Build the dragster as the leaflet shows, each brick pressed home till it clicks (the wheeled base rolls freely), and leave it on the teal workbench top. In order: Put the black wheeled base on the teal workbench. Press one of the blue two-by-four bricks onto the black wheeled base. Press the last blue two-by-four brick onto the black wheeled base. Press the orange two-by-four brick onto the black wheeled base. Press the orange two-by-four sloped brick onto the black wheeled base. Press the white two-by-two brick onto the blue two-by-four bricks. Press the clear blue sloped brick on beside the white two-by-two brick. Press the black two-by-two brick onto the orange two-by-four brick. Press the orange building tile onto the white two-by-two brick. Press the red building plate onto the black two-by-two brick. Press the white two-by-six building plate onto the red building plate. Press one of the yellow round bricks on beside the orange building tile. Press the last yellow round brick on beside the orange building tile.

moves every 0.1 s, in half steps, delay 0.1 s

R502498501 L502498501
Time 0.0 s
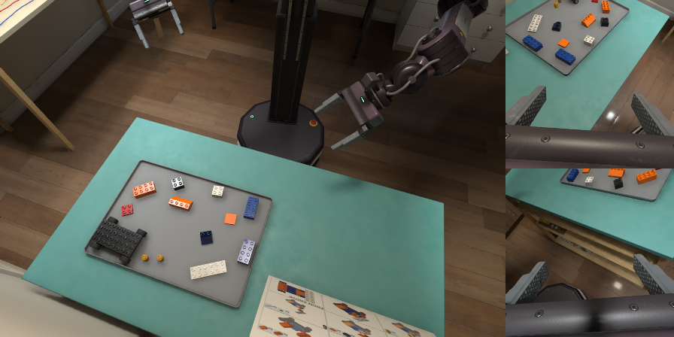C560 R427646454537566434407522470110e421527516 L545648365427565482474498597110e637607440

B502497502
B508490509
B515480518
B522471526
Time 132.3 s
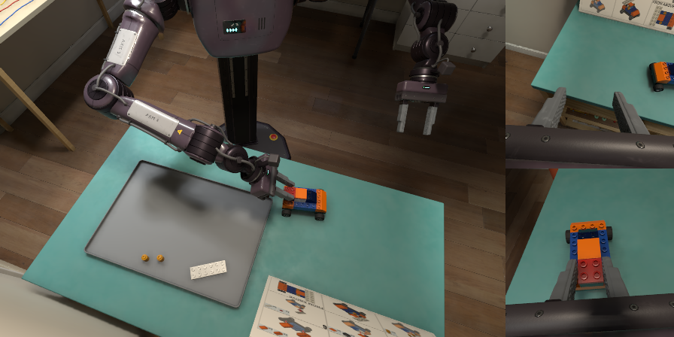C560 R527684338575566491488500401031e408632378 L608655369491564424401499511059e613609497

R499498502502500501509
R499498502500500500500
hold
hold
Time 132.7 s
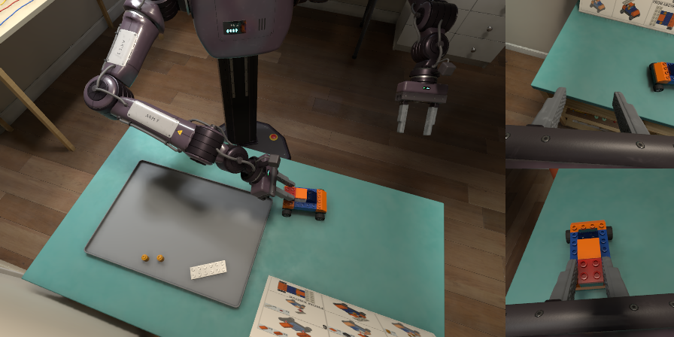C560 R527684338575566492489500401039e408632378 L608655369491564424401499511059e613609497

hold
R497496501
R497484501
R496470500500502500500
R481466485500512500500
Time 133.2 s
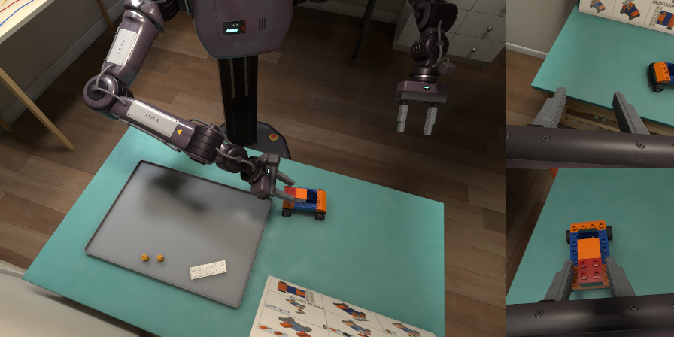C560 R527681338575566491488500401040e408631378 L608655369491564424401499511059e613609497

R464472467499522497540
R450484456499530497540
R442498450501534498540
R442502446499536497540
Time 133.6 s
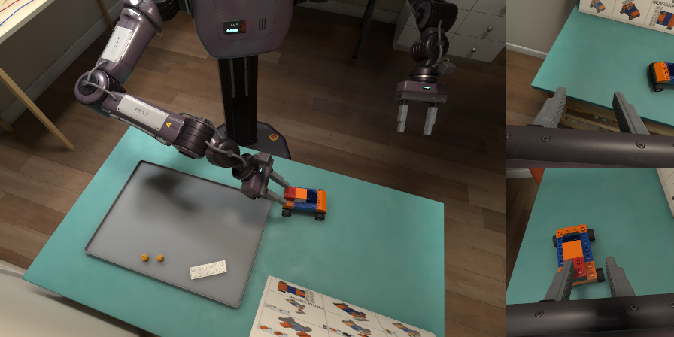C560 R519677330573565478470501405041e400630381 L608655369491564424401499511059e613609497

R442504446498538499540
R441504448498538499540
R440504449497538498531
R438504448497538498500e484496511
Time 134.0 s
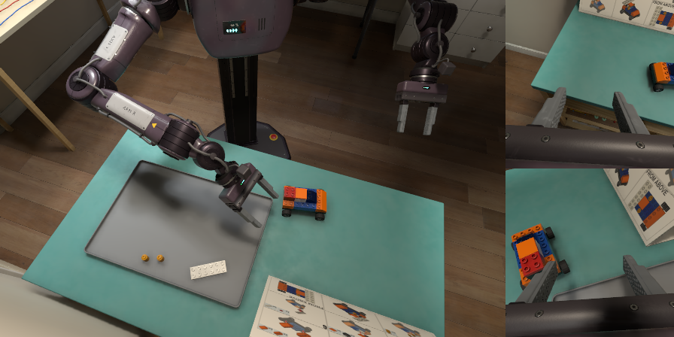C560 R506678318564564457444500417098e395631385 L608655369491564424401499511059e613609497

R437504447498536499500
R438504448499536497500
R437506450498538499500
R437504450498538499500
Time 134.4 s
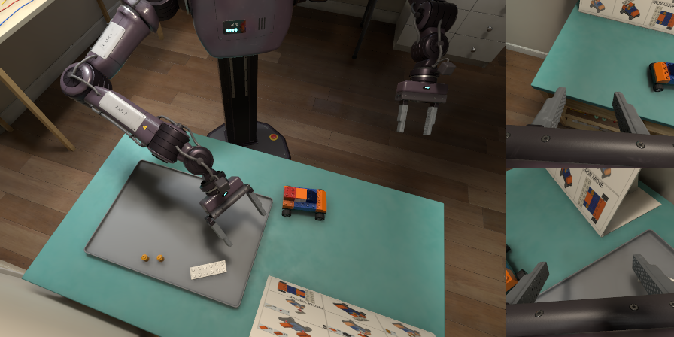C560 R494679307552563442426500433108e392630387 L608655369491564424401499511059e613609497

R439502451498536499500
R437504450498536499500
R439508451496536500500
R441524455496536500500
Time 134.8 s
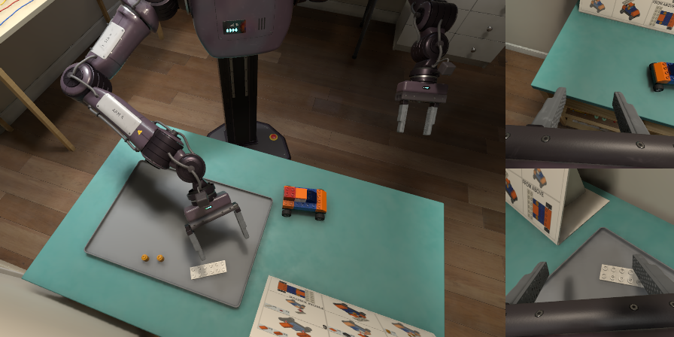C560 R479680294532561428408500460108e392632387 L608655369491564424401499511059e613609497

R448540462498530499500
R466544476500518500500
R484540492500508500500
R494524501
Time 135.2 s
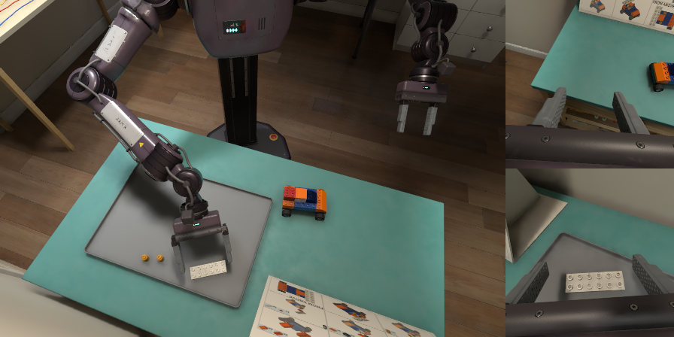C560 R470689287518561423403500478108e395635387 L608655369491564424401499511059e613609497

hold
R499498502
hold
R499502502
R499516502
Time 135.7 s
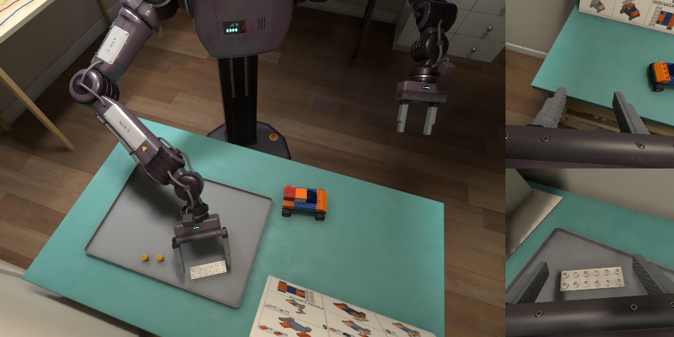C560 R470691287517560422402500478108e395635387 L608655369491564424401499511059e613609497

R500532500
R500538500497500501500
R499534502
R498520503
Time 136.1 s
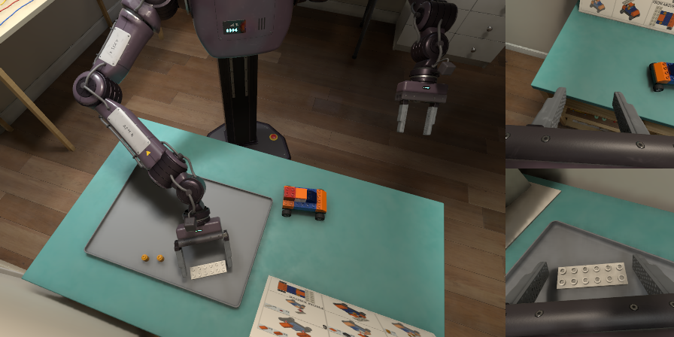C560 R470697286517560422402500478108e397637387 L608655369491564424401499511059e613609497

hold
R499500502
R499498502500500500476
hold
hold
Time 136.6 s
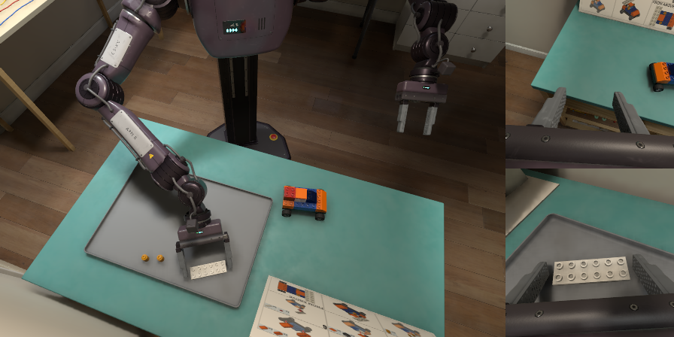C560 R470700286517560422402500478108e397638387 L608655369491564424401499511059e613609497

hold
hold
hold
hold
R499488502
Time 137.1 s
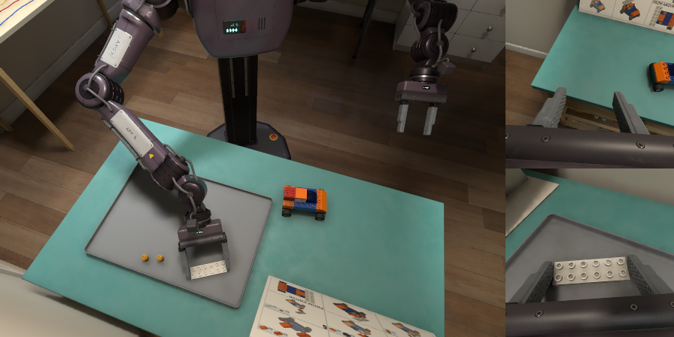C560 R470700286517560422402500478095e397638387 L608655369491564424401499511059e613609497

R498478503
R496466502
R500456504
R511444512500494500500
